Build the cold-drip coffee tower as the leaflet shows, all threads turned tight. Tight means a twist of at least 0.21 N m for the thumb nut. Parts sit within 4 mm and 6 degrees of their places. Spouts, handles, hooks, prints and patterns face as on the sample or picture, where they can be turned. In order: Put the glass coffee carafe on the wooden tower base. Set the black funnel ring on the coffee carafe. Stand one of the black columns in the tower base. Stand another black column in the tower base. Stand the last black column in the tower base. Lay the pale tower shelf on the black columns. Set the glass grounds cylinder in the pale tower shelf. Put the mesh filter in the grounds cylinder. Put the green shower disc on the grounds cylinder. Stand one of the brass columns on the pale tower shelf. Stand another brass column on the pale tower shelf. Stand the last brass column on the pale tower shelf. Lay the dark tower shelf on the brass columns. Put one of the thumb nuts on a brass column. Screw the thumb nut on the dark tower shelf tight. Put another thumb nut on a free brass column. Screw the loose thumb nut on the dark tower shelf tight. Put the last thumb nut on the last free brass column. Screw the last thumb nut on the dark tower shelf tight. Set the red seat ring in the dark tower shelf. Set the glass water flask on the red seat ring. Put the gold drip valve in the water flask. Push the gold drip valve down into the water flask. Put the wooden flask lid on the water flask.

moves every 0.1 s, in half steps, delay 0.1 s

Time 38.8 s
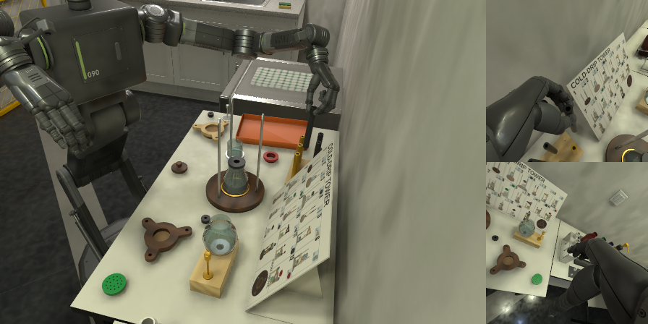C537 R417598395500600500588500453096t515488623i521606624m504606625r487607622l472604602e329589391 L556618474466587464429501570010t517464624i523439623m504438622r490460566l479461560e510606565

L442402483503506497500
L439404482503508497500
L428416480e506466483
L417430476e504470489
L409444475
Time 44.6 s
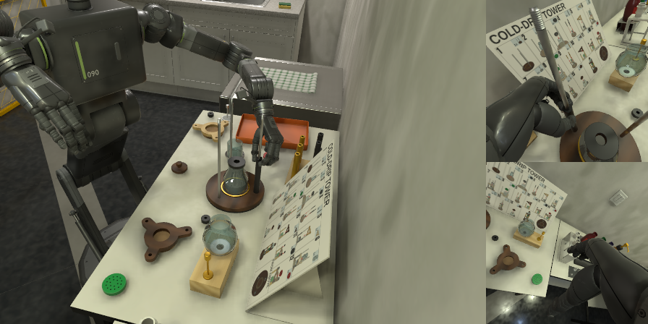C537 R417598395500600500588500453096t515488623i521606624m504606625r487607622l472604602e329589391 L521663463468589469431501573020t515469623i522435622m505435621r490460566l479461560e501624573

Lt499505500i500495500m500494500
Lt499502501i501492502m499492503
Lt499499501i500497501m499496502
Li500499501m500499502
Li499500501m500500502
L497498501i500500501
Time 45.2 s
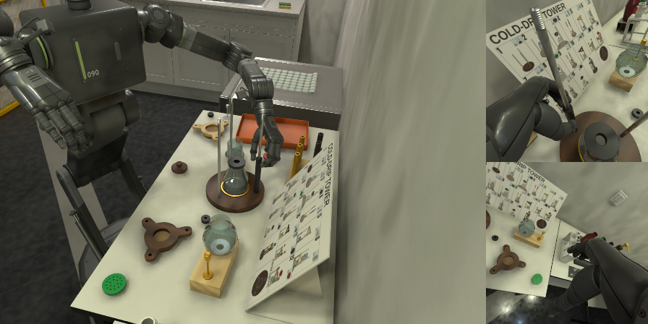C537 R417598395500600500588500453096t515488623i521606624m504606625r487607622l472604602e329589391 L521663463468589469431501573031t513473624i521428624m504427624r490460566l479461560e501624573

Li500499501m500499502
Li500499501
hold
L499488502t502505500i502501500m502501500
L499472502
L503462503i502501500
L508460507
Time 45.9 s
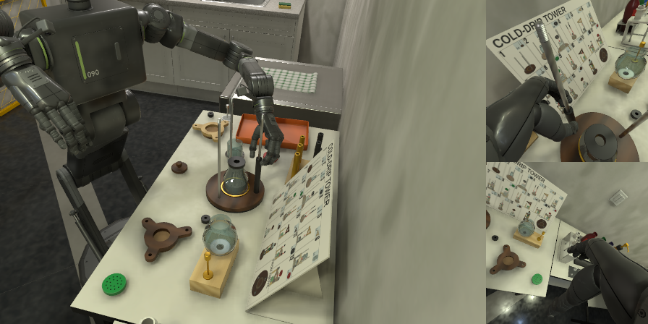C537 R417598395500600500588500453096t515488623i521606624m504606625r487607622l472604602e329589391 L521658463468589469431501573036t515478624i523428625m506427625r490460566l479461560e502623573

L525470520499500502500
L551482536497498503500
L571494550
L584498556497498503500
L590500557497500503500
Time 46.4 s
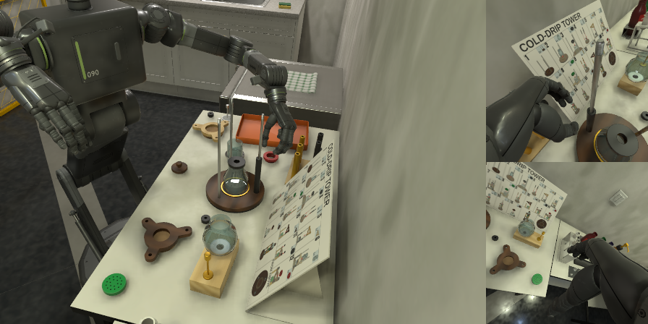C537 R417598395500600500588500453096t515488623i521606624m504606625r487607622l472604602e329589391 L535654473466588467430501572036t515478624i524428625m506427625r490460566l479461560e502618578

L593500554497502503500
L596498551497504503500
L598496547499504504500
L597498544499502502500
L593498543499500502500
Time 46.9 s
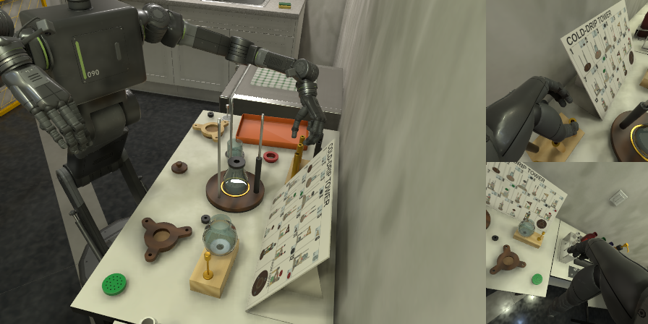C537 R417598395500600500588500453096t515488623i521606624m504606625r487607622l472604602e329589391 L560654486462586465432500574036t515478624i524428625m506427625r490460566l479461560e504618572

L576502537
L555504529500498500500
L532506518
L512502509501498498500
hold
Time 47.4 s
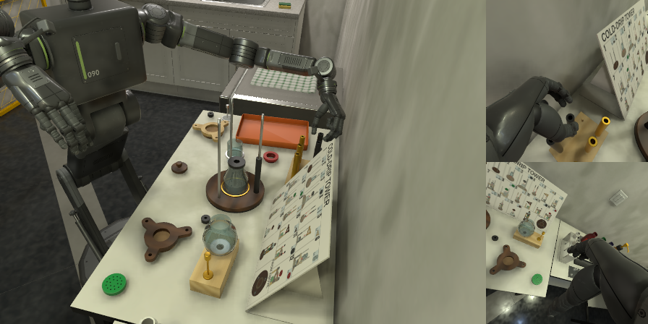C537 R418598395500600500588500453096t515488623i521606624m504606625r487607622l472604602e329589391 L573655492462585465432500573036t515478624i524428625m506427625r490460566l479461560e507616562

hold
hold
L497508501
L498520499
L498532499
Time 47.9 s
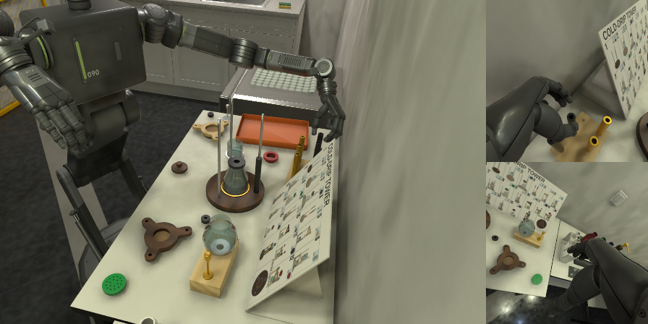C537 R417598395500600500588500453096t515488623i521606624m504606625r487607622l472604602e329589391 L573658492462586465432500573036t515478624i524428625m506427625r490460566l479461560e507617562

L497538501e498508493
L499534502
L499522502
L497510501
hold
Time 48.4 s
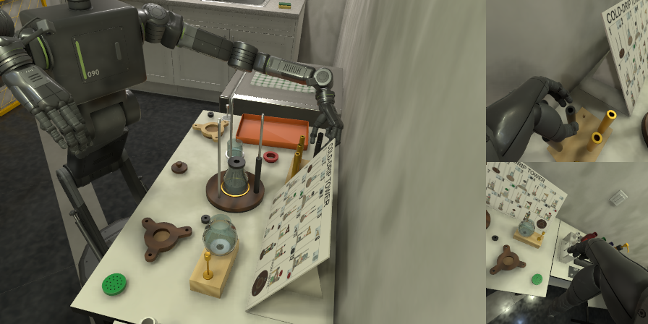C537 R418598395500600500588500453096t515488623i521606624m504606625r487607622l472604602e329589391 L573665492462586465432500573036t515478624i524428625m506427625r490460566l479461560e506619560

L497498501
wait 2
Lt501492501i498504501m498504501
Lt501488499i499508498m498508497
Lt501487499i500509498m498508497
Lt502486498i500508498m500508497
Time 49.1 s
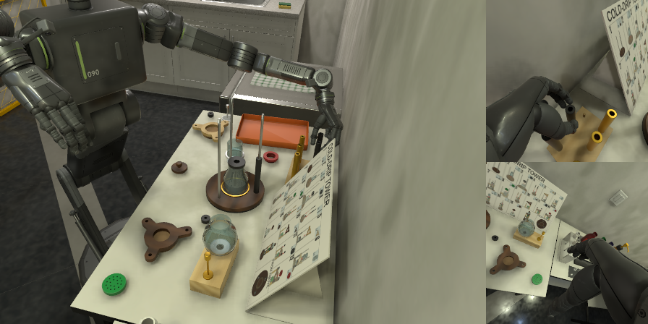C537 R417598395500600500588500453096t515488623i521606624m504606625r487607622l472604602e329589391 L573666492462586465431500573022t516470624i522434625m504433624r490460566l479461560e506619560

Lt502487498i499508498m500508497
Lt502486496i499508497m500508496
Lt501484495i499508497m500508496
hold
Lt500483495
